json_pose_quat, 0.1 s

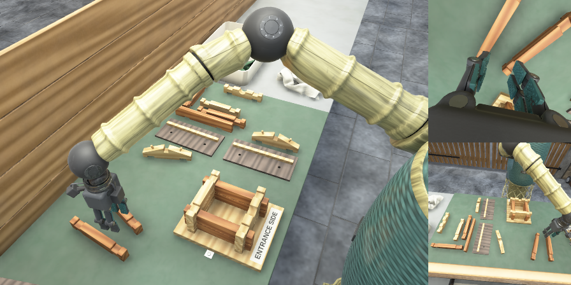R 744 270 118, -1 -1 -100, 38 -93 1, 46. Base. Camera 231 499 880, 42 -57 -70, -81 -59 -1
{"arm": {"position": [0.744, 0.270, 0.118], "rotation": [0.004, 0.981, 0.192, -0.008], "gripper": 0.046}, "base": [0.000, 0.000, 0.000]}

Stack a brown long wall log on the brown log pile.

{"arm": {"position": [0.778, 0.298, 0.101], "rotation": [0.002, 0.995, 0.102, -0.004]}}
